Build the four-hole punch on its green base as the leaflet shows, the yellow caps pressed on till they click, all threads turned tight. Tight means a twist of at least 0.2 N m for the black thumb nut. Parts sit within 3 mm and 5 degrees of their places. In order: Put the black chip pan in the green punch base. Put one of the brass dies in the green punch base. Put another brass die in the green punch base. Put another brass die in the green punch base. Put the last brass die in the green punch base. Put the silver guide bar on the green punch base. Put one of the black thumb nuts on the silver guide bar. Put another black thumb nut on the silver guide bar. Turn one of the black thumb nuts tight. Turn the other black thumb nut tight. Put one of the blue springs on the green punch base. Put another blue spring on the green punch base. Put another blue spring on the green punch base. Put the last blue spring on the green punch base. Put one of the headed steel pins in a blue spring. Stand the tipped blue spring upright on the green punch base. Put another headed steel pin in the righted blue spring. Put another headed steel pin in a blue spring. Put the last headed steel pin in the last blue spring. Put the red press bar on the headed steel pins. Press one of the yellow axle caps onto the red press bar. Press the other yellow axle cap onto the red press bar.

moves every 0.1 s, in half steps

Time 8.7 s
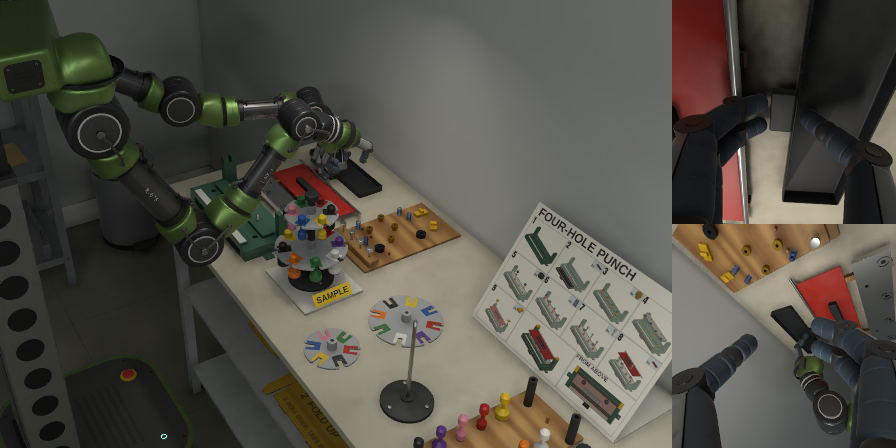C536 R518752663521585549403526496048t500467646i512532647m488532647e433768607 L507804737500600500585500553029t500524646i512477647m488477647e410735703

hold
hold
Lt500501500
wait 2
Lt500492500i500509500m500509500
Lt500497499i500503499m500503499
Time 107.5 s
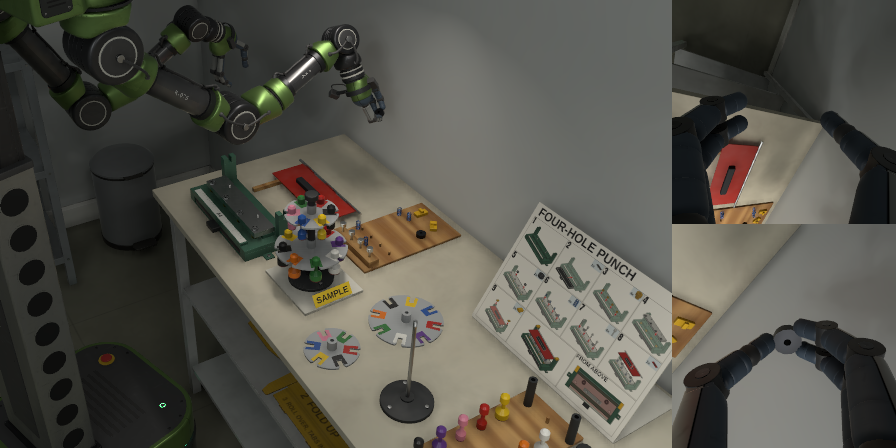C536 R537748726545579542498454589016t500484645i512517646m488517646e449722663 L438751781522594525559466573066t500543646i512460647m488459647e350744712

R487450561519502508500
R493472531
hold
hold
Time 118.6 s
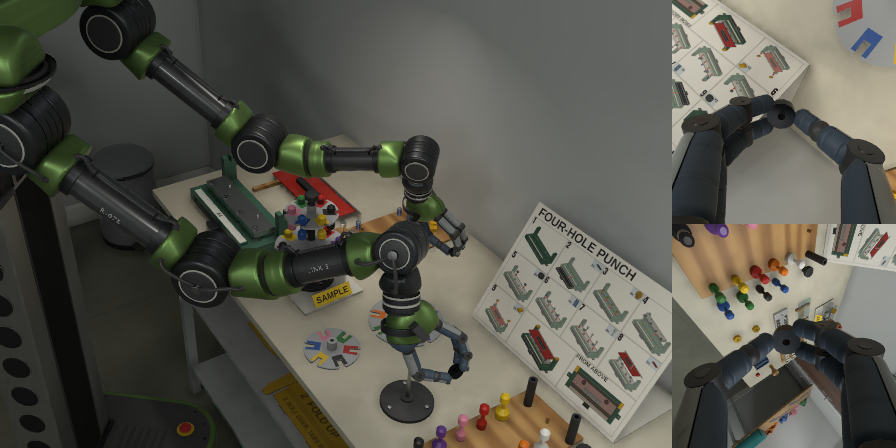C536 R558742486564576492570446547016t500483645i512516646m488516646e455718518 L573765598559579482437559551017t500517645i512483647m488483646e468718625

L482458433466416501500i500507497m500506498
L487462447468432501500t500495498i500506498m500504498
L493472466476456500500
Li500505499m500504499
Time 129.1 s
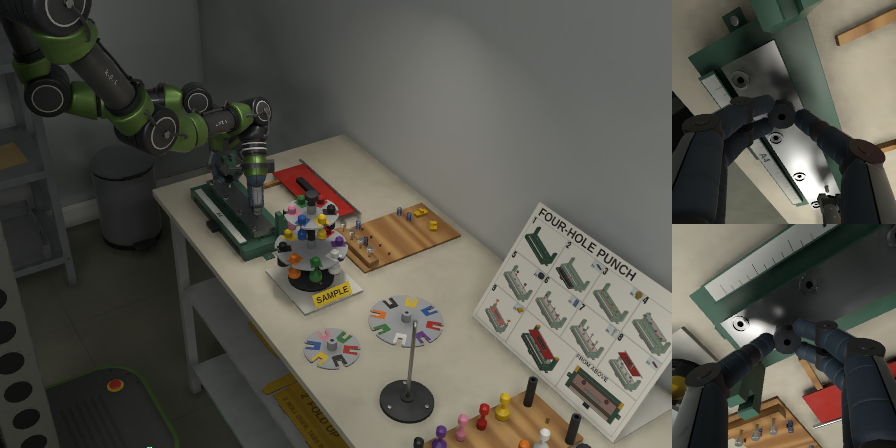C536 R461787665499600502485498599016t500484645i512517647m488517646e412703614 L440787699499600500600501505017t500517645i512483646m488484646e342714674

R502504502 L502506500
R500506500 L500506500
R498506500 L498506498
R498508498 L498506498
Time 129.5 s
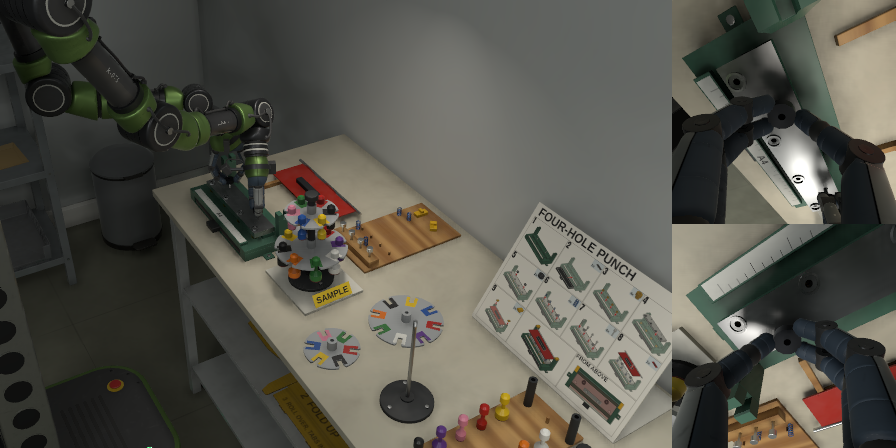C536 R462788665498600501485499599016t500484645i512517647m488517646e413702615 L441788699500600499600500505017t500517645i512483646m488484646e342714674

R498506498 L498508498
R498508498 L500508498
R500508498 L500508500
L500506498
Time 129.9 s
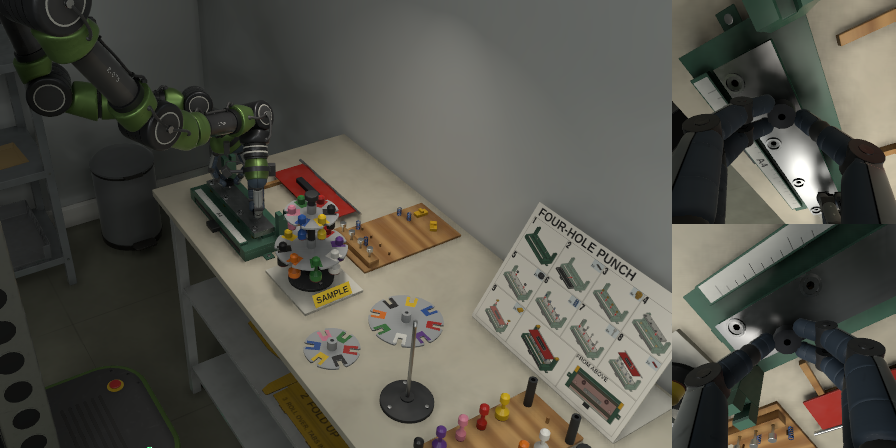C536 R462790665498600501485499599016t500484645i512517647m488517646e414702616 L441790699500600499600500505017t500517645i512483646m488484646e343714674

R500504498 L498504498
hold
L498500498
hold
hold
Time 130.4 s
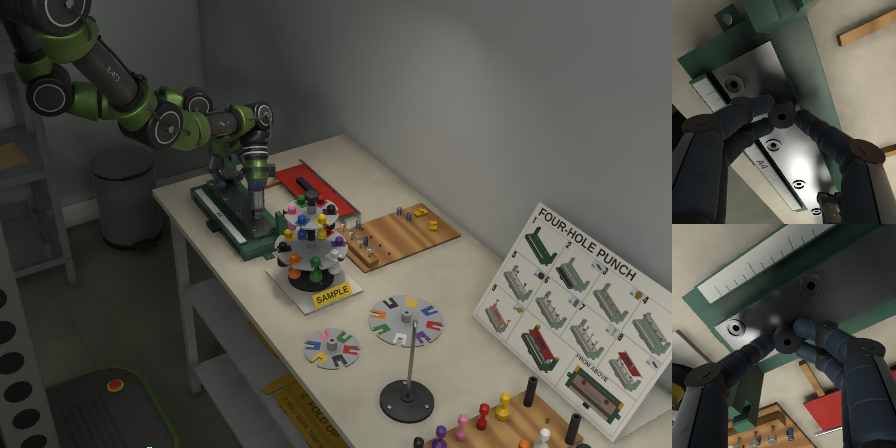C536 R462790665498600501485499599016t500484645i512517647m488517646e414701616 L441790699500600499600500505017t500518645i512483646m488484646e343714674

R498500500500516500500t500510496i500491497m500492498 L500500498500518500500t500489496i500509497m500507497
R498500500500538500500t500511496 L498500498500538500500
R498500500500572500500 L498500498500572500500
R498500500500602500500 L498500498500600500500t500491497i500507498m500505499
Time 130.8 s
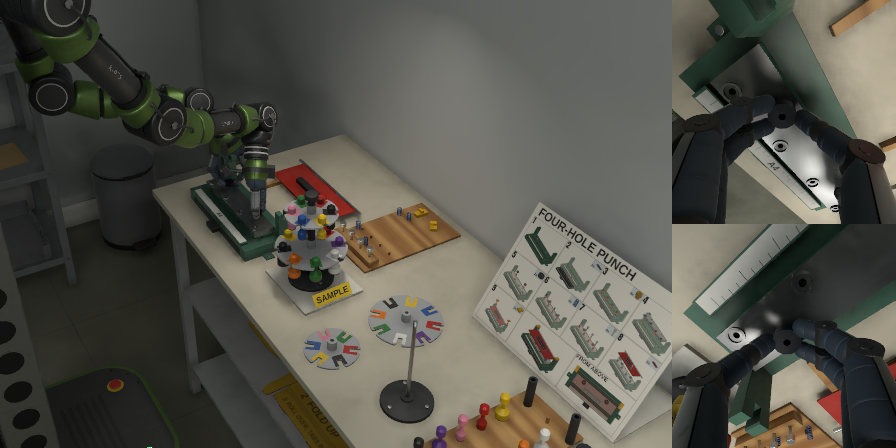C536 R462790665499600501507499600015t500484645i512516646m488517646e416700618 L441790699499600499598500483016t500517645i512483646m488485646e344714675

R498500500500624500500 L498500498500624500500t500492498m500504499
R498500500500636502500 L498500498500636500500t500491497i500508498m500505499
R498500500500642502500 L498500498498642500500t500489496i500509497m500506498
R498500500500644502500 L500500498498644500500t500488496m500507498
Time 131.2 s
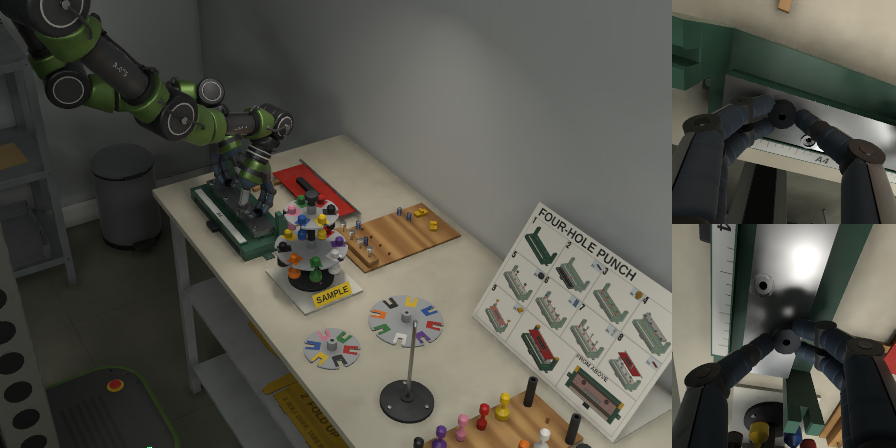C536 R461790666500600502570498572015t500484645i512516646m488516646e422697618 L440790699499600501563501423016t500517645i512483646m488485646e352712679

R498500502500646502500 L500500498498644500500
R500500502500646502500 L500500500498644500500t500489496
R500500502500646502500 L500500500498644502500
R500500502500646502500 L500500500498644502500
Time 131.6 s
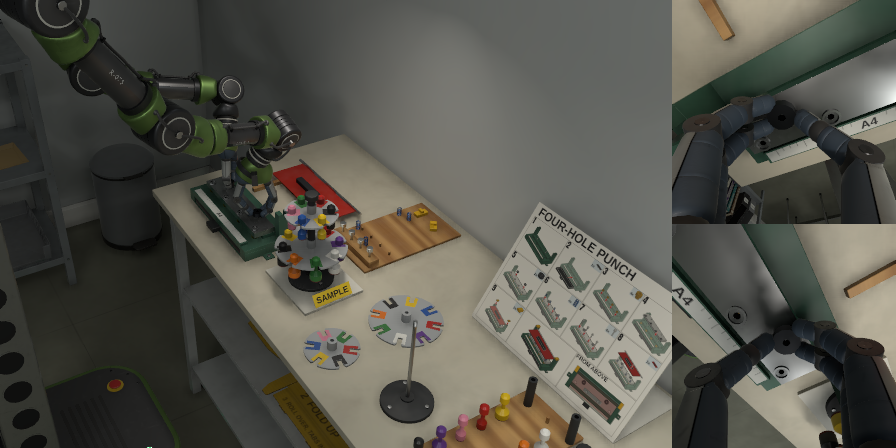C536 R461790666502600501599498513015t500484645i512516646m488516646e421701611 L440790699500600501502501400016t500517645i512484646m488484646e365706685

R500500502502646502500 L500500500498644502500
R502500500502646502500 L500500500498644502500
R502500500502646502500 L500498500500646502500
R502500500502646502500 L500498500500646502500
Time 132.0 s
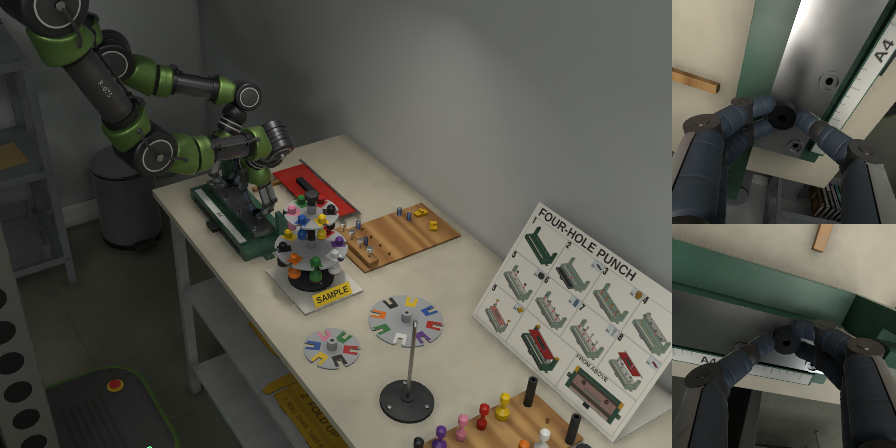C536 R461790666502600499574498433015t500484645i512516646m488516646e413708601 L440790700501600501425501434016t500517645i512484646m488484646e378699687

R502500500502646500500 L500498500502646502500
R502500500502646500500 L502500500502644504500
R502500498502644498500 L502500498502642502500
R502500498504640498500 L502500498502640502500
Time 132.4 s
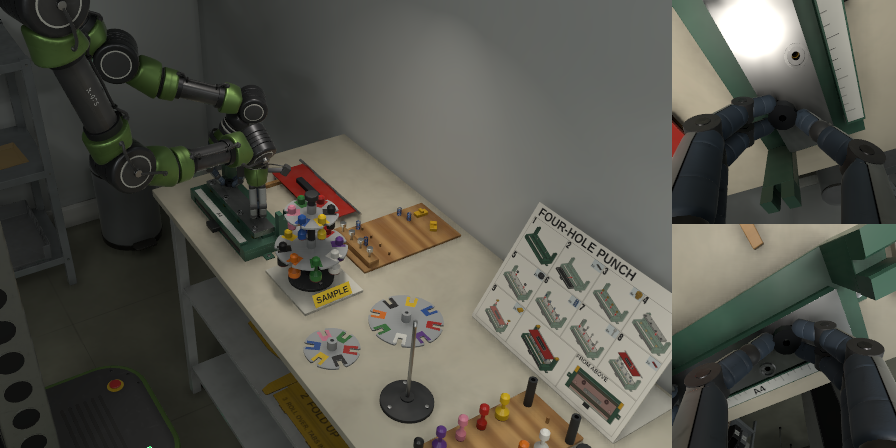C536 R462790667501600497506497400015t500484645i512516646m488516646e403712593 L440790700501600500400501504016t500518645i512485646m488485646e382696682

R502500498504626498500 L502498498502628502500
R502500498504608498500 L502498498504610502500
R502500498504576498500 L502498498504578502500
R500500498502544498500
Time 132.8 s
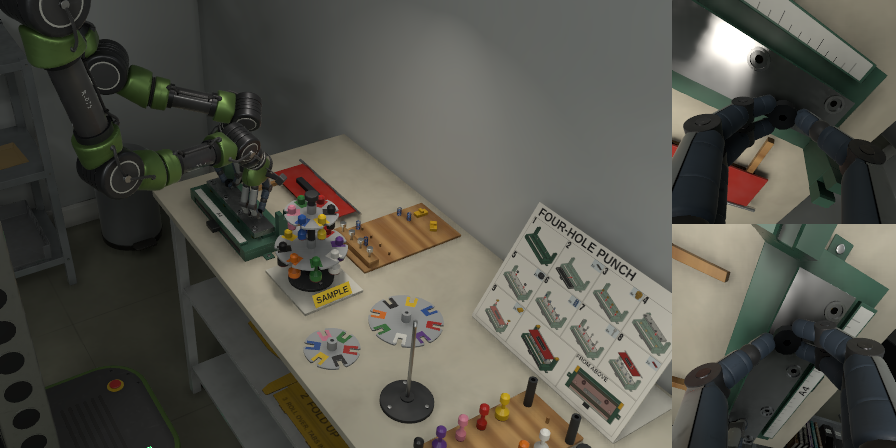C536 R462790666500600498453498412015t500484645i512516646m488517646e398714589 L440790700500600501417500556016t500518645i512485646m488485646e377701677

R500498498502520498500
L500500496502508498500
hold
R500500498
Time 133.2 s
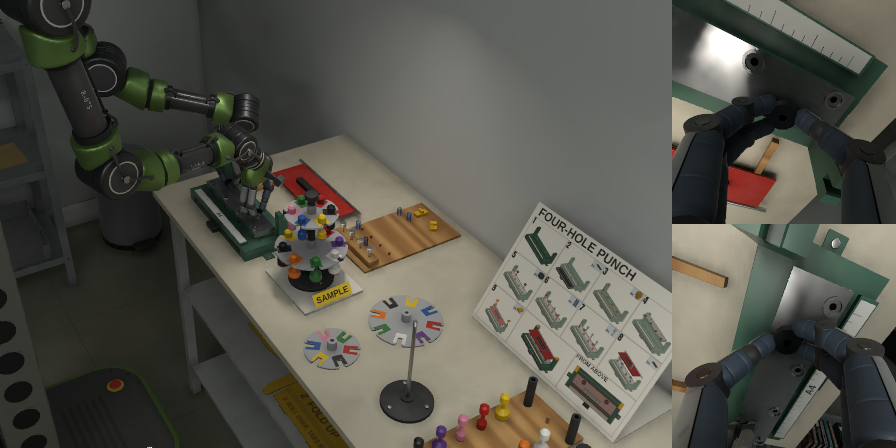C536 R462790666500600499448499415015t500484645i512516646m488517646e397714589 L440790700500600501420500561016t500518645i512485646m488485646e375702676

hold
L498498498500500500500
hold
hold
hold
